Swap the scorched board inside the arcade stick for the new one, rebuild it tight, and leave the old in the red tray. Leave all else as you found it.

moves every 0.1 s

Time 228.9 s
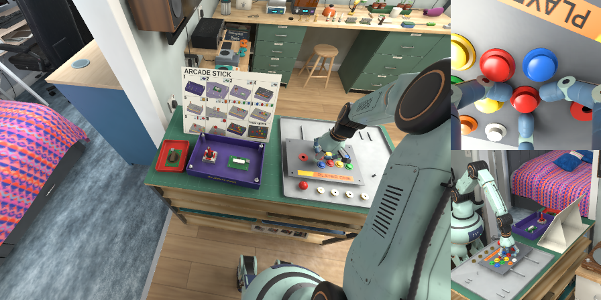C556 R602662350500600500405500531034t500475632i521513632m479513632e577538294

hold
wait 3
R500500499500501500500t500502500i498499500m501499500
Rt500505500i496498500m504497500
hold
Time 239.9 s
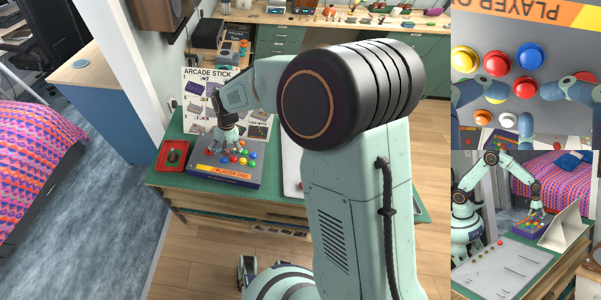C556 R499645349500600501423500563036t500473633i522513633m477513633e529530287

R500479500499548500500
R500482500500538500500t500501500
R500487500500524500500
hold
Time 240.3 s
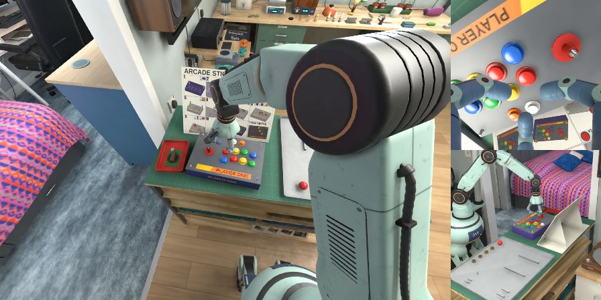C556 R499638349500600500469500595035t500475633i522513633m478513633e531527284

R500499501500502500500
hold
hold
Rt500497502i502501502m498501502
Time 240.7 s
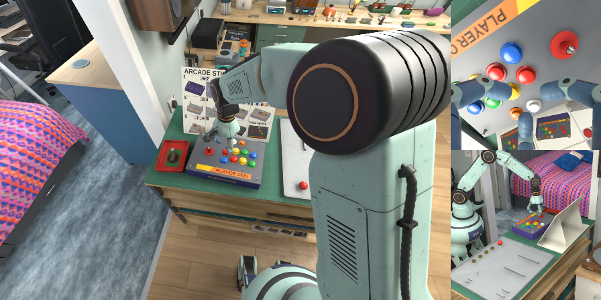C556 R499637349500600500470500596035t500475633i522513633m478513633e531527284

Rt500484511i513508511m487508511
Rt500465516i532518516m469518516
Rt500452511i542525511m458525511
Rt500463503m467519503
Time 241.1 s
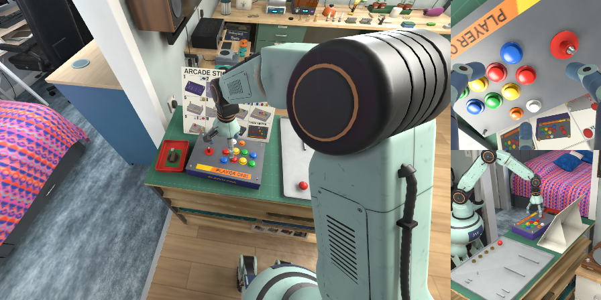C556 R499637349500600500470500596118t500432649i558533649m442533650e531527284

Rt500477497i520512497m480512497
Rt500491498i509505498
hold
Rt500501500i500500499m500500499
R503498498t500514500i489494500m510494500
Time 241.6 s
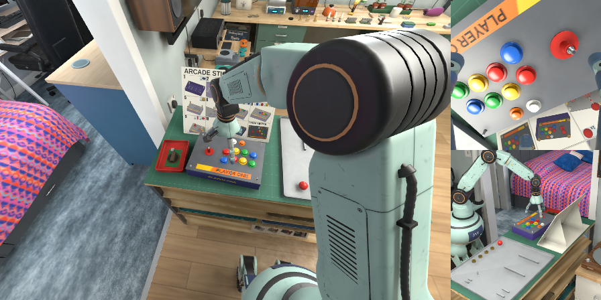C556 R499637349500600500470500595142t500418647i571541647m430541646e531527284

R509495496t500513500i490494500m511494500
R519495493t500510500i490494500m510494500
R530499488500499500500t500506500i491494500m510494500
R541502484t500505500i491494500m510494500
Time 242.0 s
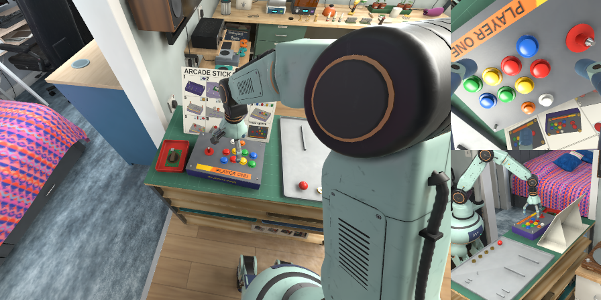C556 R507636346500600501470499595117t500433647i558533647m443533647e535523281

R551505480500499500500t500505500i491495500m510494500
R555506478t500506500i490495500m510494500
R556506478t500507500i490495500m510494500
R556506478499499499500t500508500i490494500m510494500
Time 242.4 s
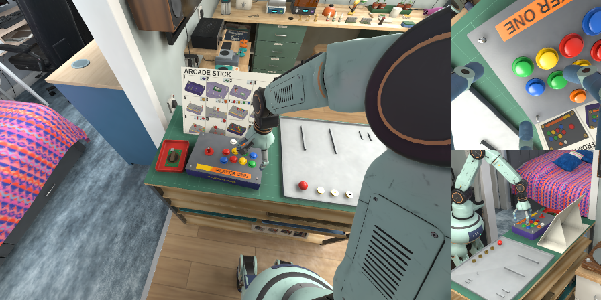C556 R530638337499600501469499595093t500441647i546527647m456526647e545518274

R557507477t500508500i490494500m510494500
R556507478t500508500i490494500m510494500
R556508478500499499500t500508500i490494500m511494500
R556510478t500509500i489494500m511494500
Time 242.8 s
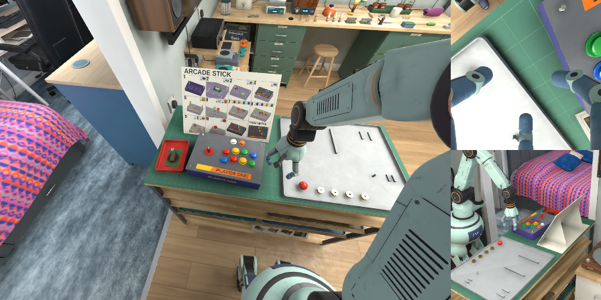C556 R554642327499600500467499594068t500451647i534520647m467519647e553515269

R557512478t500512500i489494500m511494500
R556514479t500512500i495497500m505497500
R556515478500499499500t500513499i495497499m504498499
R550514480t500511499i499499499m501499499
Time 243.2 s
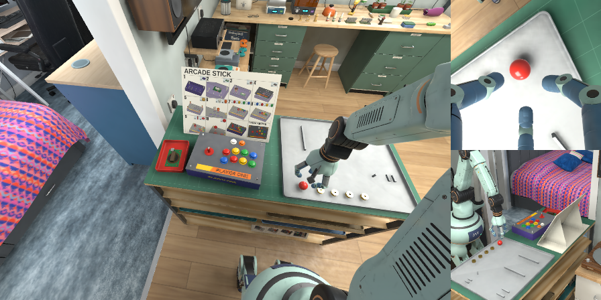C556 R578647318499600501466499594045t500465647i525515647m476514647e562515269

R542513483499499499500t500509497i487492495m513493495
R529513489t500505500i498499500m501499500
R516513495t500508497i490494496m509495496
R507510498t500519492i480488488m520489488
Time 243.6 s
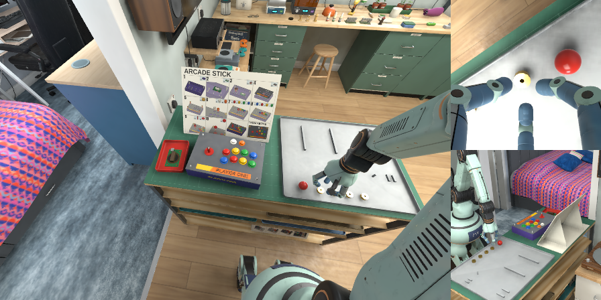C556 R591653312499600500465500594028t500475645i518511645m483510645e569518271

Rt500502499i497498499m502499499
Rt500493504i510506505m489506505
hold
hold
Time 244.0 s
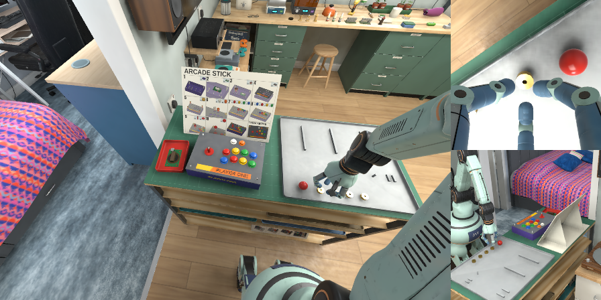C556 R592654312500600500465500594028t500476646i518510645m482511645e570518272

R500504500
R500510500500499500500
R500513499
R500514499500498500500
